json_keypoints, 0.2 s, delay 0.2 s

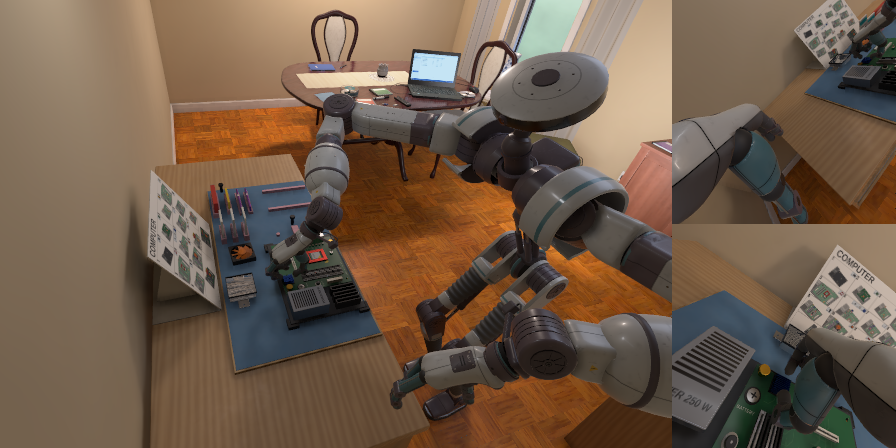R 717 -133 52, 0 0 -100, 100 -3 0, 16, tips 24 32 133, 26 84 135, 9 54 91. L 557 415 237, -1 1 -100, -94 34 1, 119, tips 22 14 152, 30 -130 154, 6 -130 154. Base. Camera 918 674 949, -31 -72 -63, -94 33 9
{"right": {"points": [716.9, -133.5, 172.0, 698.5, -132.8, 52.0, 734.7, -133.8, 51.9], "thumb": [23.9, 32.4, 133.3], "index": [25.7, 83.8, 135.4], "middle": [8.9, 54.2, 91.1]}, "left": {"points": [557.9, 414.4, 356.8, 492.0, 438.9, 237.3, 622.7, 391.5, 236.3], "thumb": [21.5, 13.7, 151.9], "index": [29.9, -129.7, 153.6], "middle": [5.8, -130.2, 154.5]}, "base": [0.0, 0.0, 0.000]}

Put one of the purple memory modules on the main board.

{"right": {"points": [716.9, -133.4, 195.2, 698.3, -132.7, 75.2, 735.0, -133.7, 75.2], "thumb": [24.0, 32.4, 133.2], "index": [25.3, 83.6, 136.1], "middle": [8.9, 54.3, 92.4]}, "left": {"points": [558.1, 414.4, 356.5, 492.1, 438.9, 237.1, 622.8, 391.7, 236.0]}}
